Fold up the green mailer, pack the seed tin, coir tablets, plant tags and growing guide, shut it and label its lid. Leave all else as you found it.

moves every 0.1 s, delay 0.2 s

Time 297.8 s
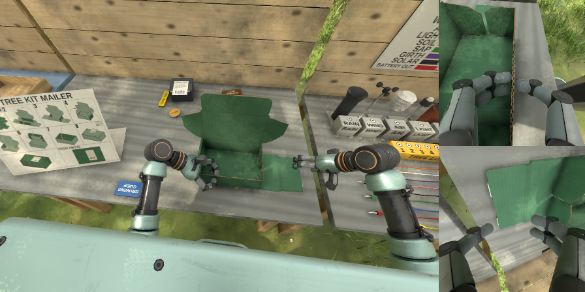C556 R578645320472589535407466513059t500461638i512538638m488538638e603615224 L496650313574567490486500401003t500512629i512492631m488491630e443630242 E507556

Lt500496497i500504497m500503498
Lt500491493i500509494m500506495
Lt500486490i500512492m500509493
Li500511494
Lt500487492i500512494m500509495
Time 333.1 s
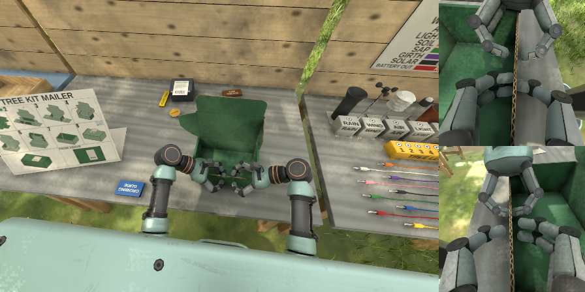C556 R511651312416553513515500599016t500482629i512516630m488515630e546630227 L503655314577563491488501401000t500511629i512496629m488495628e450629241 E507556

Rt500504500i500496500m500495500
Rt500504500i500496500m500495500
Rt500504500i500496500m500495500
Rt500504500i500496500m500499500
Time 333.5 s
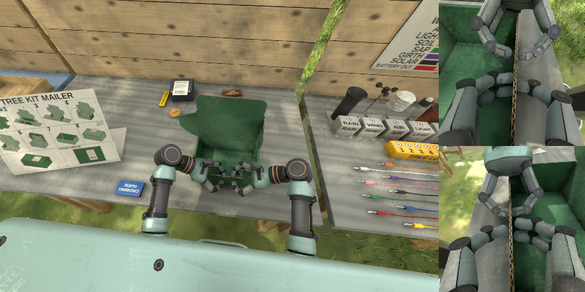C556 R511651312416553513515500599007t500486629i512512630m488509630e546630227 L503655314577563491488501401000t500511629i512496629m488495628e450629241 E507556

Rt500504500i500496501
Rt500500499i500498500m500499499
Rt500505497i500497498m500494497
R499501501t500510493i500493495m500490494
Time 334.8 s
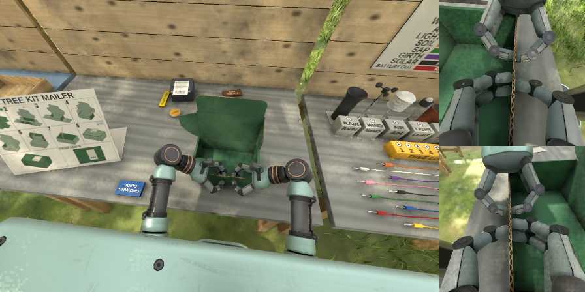C556 R511652312417554514516498599000t500490629i512506629m488505630e546630227 L504655313578562490487500401003t500513629i512493630m488492629e450629241 E507556

L499500501t500506501i500489501m500489502
L495492502m500496501
L490482503t500501500
R500512500499500502500 L484469504500501500500
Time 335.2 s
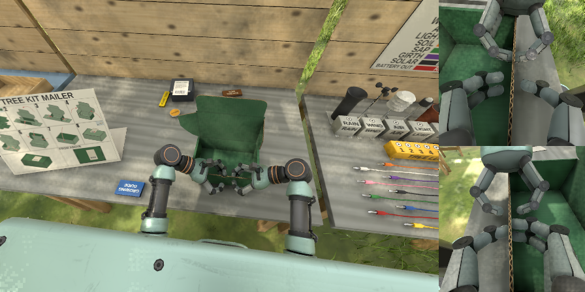C556 R511652312417554514516499599000t500490629i512506629m488505630e546629227 L503655313578562490487500401026t500522629i512479630m488479630e449629241 E507556

L480462505500503500500t500492500i500504500m500504500
L478465506505507499500t500494500i500505500m500505500
L477474508511511499500t500495500
L476484510518515499500t500498500i500505500m500505500
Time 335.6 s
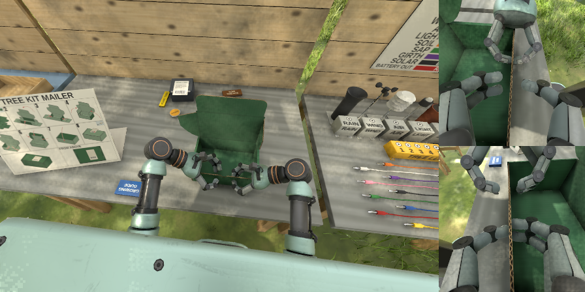C556 R511652313417554514516498599000t500490629i512506629m488505630e545629227 L497643314578562489486501401026t500522630i512479630m488479630e442630246 E507556

L476491512524518499500t500498500i500505500m500504500
L476496513526520499500t500498500
L476497513527521499500t500500499i500501500m500501500
L477496513526521499500t500496497i500504498m500504498
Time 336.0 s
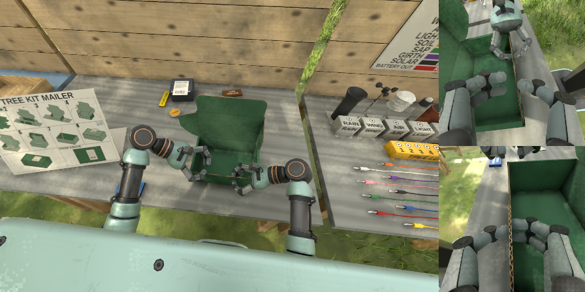C556 R511652313417554514516499599000t500490629i512506629m488505630e546629227 L487636318577563489467524409014t500517630i512485630m488485630e427629253 E507556

L476496512527521499500t500500499i500501500m500501500
L477496512527520499500t500497499i500503499m500503499
L476497512527520499500t500500501i500500501m500500501
L476496513527521499500t500500502i500499501m500499501
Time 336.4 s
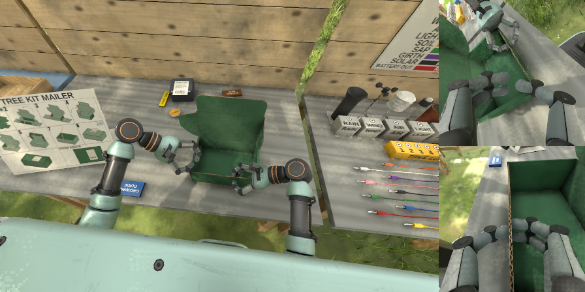C556 R511652312417554514516499599000t500490629i512506629m488505630e546629227 L478634323575565491445555437009t500514628i512488630m488488629e413625258 E507556

L476496513527521499500
L477496512527520499500t500500501
L478497511525519499500
L486498508516512500500
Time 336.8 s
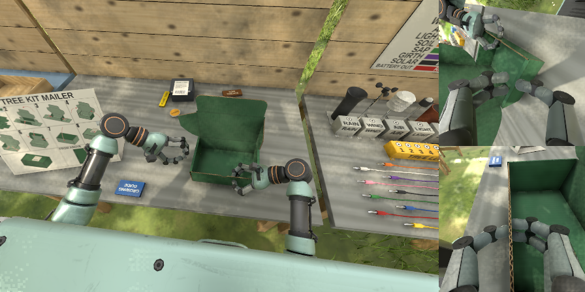C556 R511652312417555514516499599000t500490629i512506629m488505630e546629227 L467632327575566495434573481009t500514630i512488630m488488630e400618260 E507556

L495500505506505500500
hold
L502500501500500500500
hold
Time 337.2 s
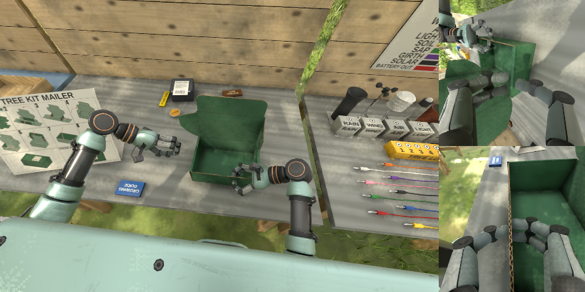C556 R511652312417555514516499599000t500490629i512506629m488505630e546629227 L461631331575566497434574510009t500514630i512487631m488487630e393613261 E507556

hold
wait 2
L501501502
L502502503
hold
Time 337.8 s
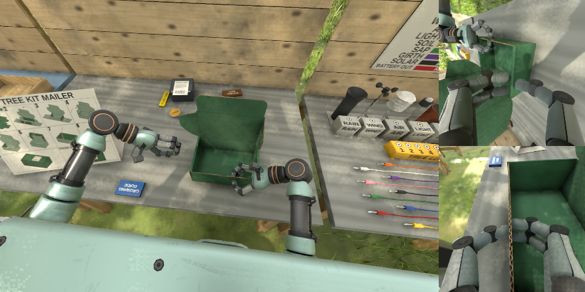C556 R511652312417555514516499599000t500490629i512506629m488505630e546629227 L461631330575566497434575511009t500514630i512487631m488487630e393613261 E507556

hold
hold
L493503524500499501500t500495500i500505500m500505500
L484505547500498502500
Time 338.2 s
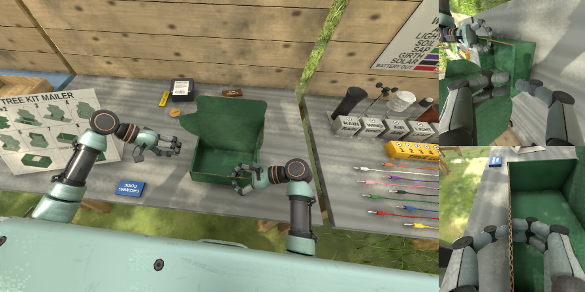C556 R511652312417555514516499599000t500490629i512506629m488505630e546629227 L462631331575566497434575511009t500514630i512487631m488487630e393614261 E507556

L482505560500498501500t500495500i500505500m500505500
L484503560t500496500i500505500m500505500
L489498559498501499500t500496500i500504500m500504500
L496493555496503498500t500497498i500503499m500503499
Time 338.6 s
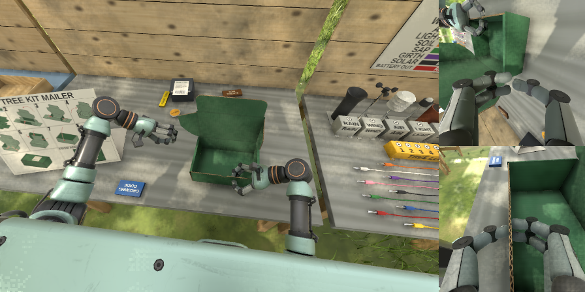C556 R511652312417555514516499599000t500490629i512506629m488505630e546629227 L456633349574567499433574509000t500509630i512492631m488492631e400614272 E507556

L510490542496504498500t500492494i500507496m500507496
L522491526497504498500t500488490i500511493m500511493
L531494508499503499500t500489492
L533498494501500500500t500494496i500505497m500505497
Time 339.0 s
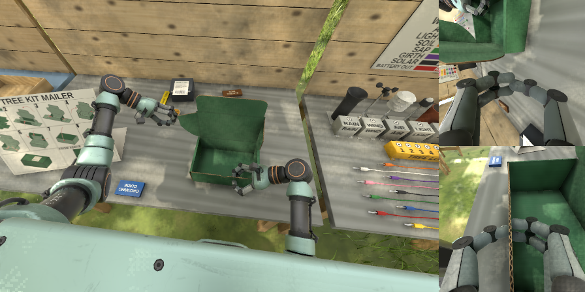C556 R511652312417555514516499599000t500490629i512506629m488505630e546629227 L457630367576564492436577509000t500504628i512497629m488497629e412608293 E507556

L524502478503497499500t500499500i500502500m500501500
L514504467504494497500t500502502i500498502m500498502
L510505460505492496500t500502501
L515505460507490494500i500499500
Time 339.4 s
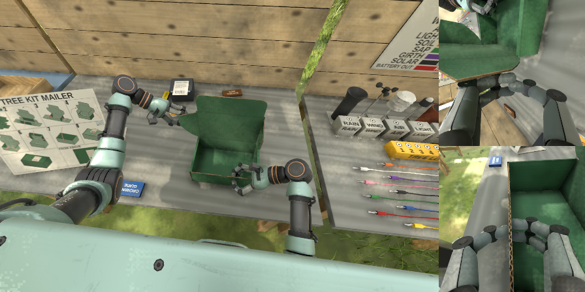C556 R511652312417555514516499599000t500490629i512506629m488505630e545629227 L467630363577563494437577510000t500504628i512498630m488497629e419611293 E507556

L524505463507490493500
L528504469507490494500
L522502481504494496500
L512501493
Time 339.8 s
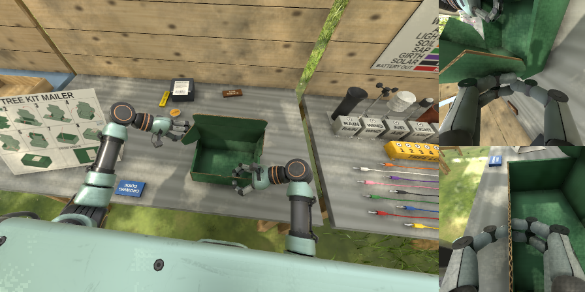C556 R511653312418555514516498599000t500490629i512505629m488505630e547629227 L474631348582557510442581508000t500506628i512499629m488496630e411620270 E507556

Lm500501500
L501501502500500500500
L504502501501499499500
L519505498503496496500
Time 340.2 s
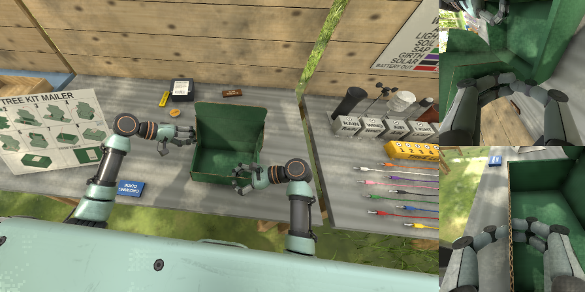C556 R511653312418555514516498599000t500490629i512506629m488505630e546629227 L477631344583554515444583508000t500506628i512497630m488497630e411623262 E507556

L534508497505492492500
L539507503505489490500t500499500
L535503512505489491500
L525501518504492494500i500501500
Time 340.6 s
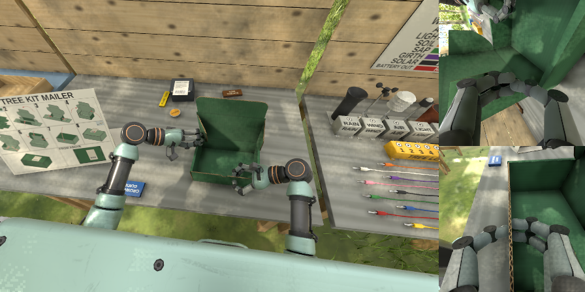C556 R511653313418555514516498599000t500490629i512506629m488505630e546629227 L486633344585547524450586508000t500506628i512497630m488498630e417626257 E507556

L515500518502495496500
L509500516501497498500
L507500513501497499500
L505500509500498499500
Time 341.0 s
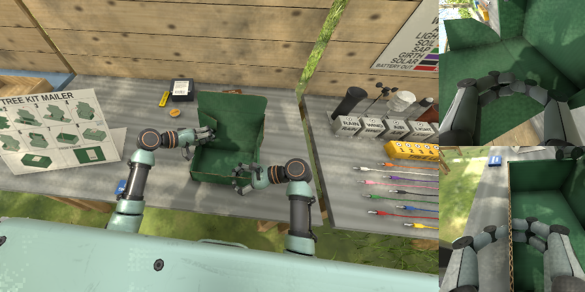C556 R511653313418555514516498599000t500490629i512506629m488505630e545629227 L494633350586538534457590507000t500506628i512497630m488497630e430629254 E507556

L503500507500499499500
hold
hold
hold
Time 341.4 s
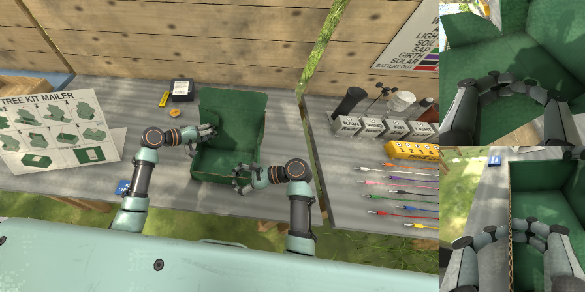C556 R511653313418555515516498599000t500490629i512506629m488505630e546629227 L496633353586536536458591507000t500506628i512497630m488498630e433629255 E507556

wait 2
L501500501
L499499499
L495497494499501502500
L487494484498504504500
L478490474498506506500
L467486465497508509500
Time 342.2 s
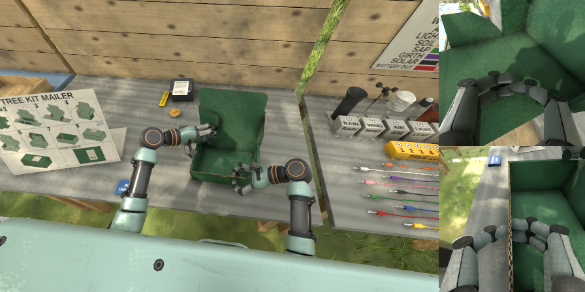C556 R511653313418555515516498599000t500490629i512506629m488505630e545629227 L495633352585537536458590507000t500506629i512497630m488497630e432629255 E507556

L460485463495511511500
L451487469492514515500
L448491479491516516500
L465495491493511511500
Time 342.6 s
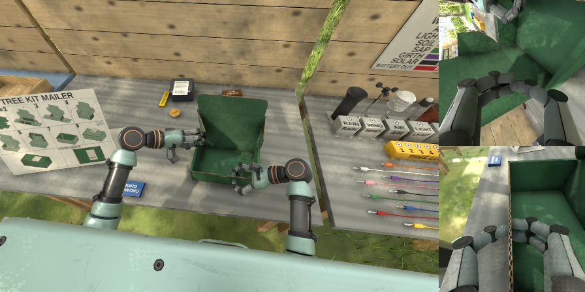C556 R511653313418555515516498599000t500490629i512506629m488505630e545629227 L482628339584548526448585508000t500506629i512497630m488497630e412625253 E507556

L487498497
Lt500499500
hold
hold
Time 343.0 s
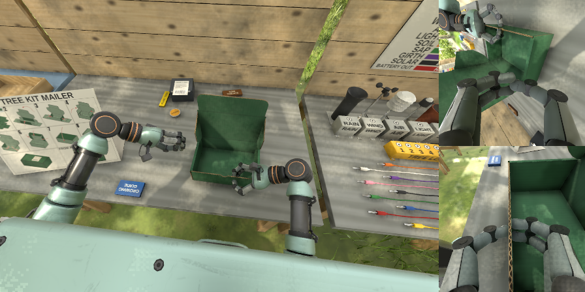C556 R511653313418555514516498599000t500490629i512506629m488505630e546629227 L468625333578563509437577510000t500506629i512497630m488497630e394615259 E507556

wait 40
R500509498
R500506498
R500503498
R500501498t500511493i500493496m500491495
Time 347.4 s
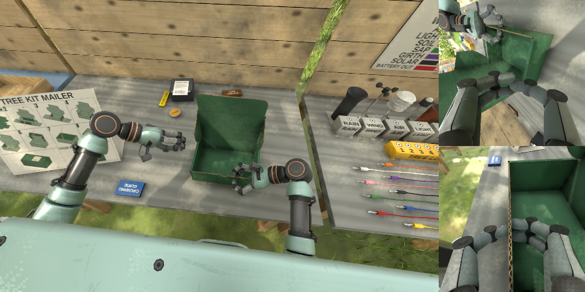C556 R511653313418555514516498599000t500491629i512506629m488505630e546629227 L468625333578562509437577510000t500505629i512497630m488497631e394615259 E507556

Rt500504498i500497499m500496498
R499500498t500499500i500501500m500501500
Rt500497500i500502500m500502500
Rt500496500i500503500m500503500 L500500499
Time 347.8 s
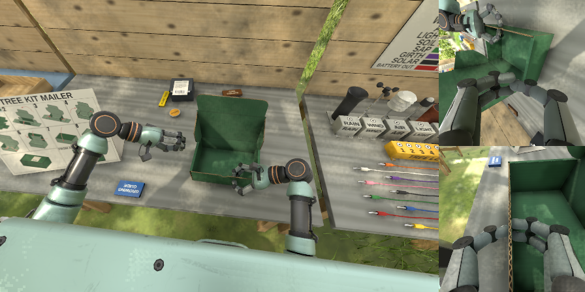C556 R511652312417555514516499599000t500490629i512506629m488506631e546629226 L468625333578563509437577510000t500505629i512497630m488497631e394615258 E507556

R500501499t500496500i500504500m500504500
Rt500488501i500512500m500514499
Rt500491500i500512501m500513500
hold
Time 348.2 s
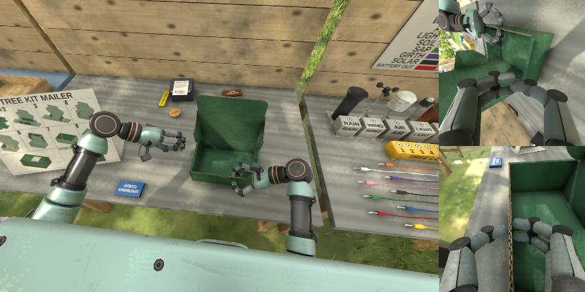C556 R511652312417554514516499599008t500485629i512510629m488510631e546629226 L468625333578563509437577510000t500505629i512497630m488497631e393614258 E507556

Rt500498500i500505501
Rt500499500
hold
hold
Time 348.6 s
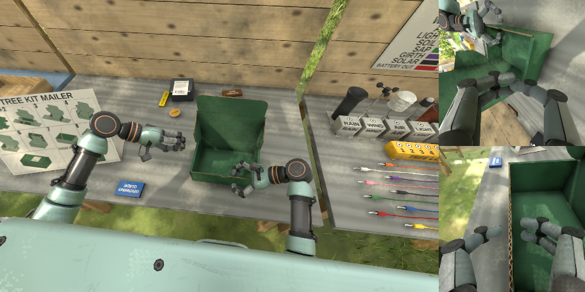C556 R511652312417554514516499599027t500477629i512521631m488521631e546629226 L468626333578563509437577510000t500505629i512497630m488497631e394614258 E507556

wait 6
R501497499
R502490499499500500500
R504475499499500498500
R507461499500500496500
R518459496500500495500
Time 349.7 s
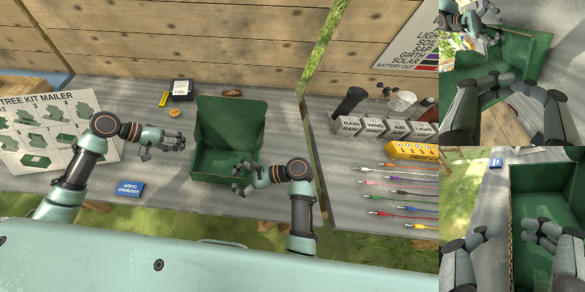C556 R511650311417555513516500599028t500477629i512522631m488522631e546629226 L468626333578563509437577510000t500505629i512497630m488497631e393614258 E507556

R530463492499500494500
R542470487499500495500
R547474485499500495500
R536483488
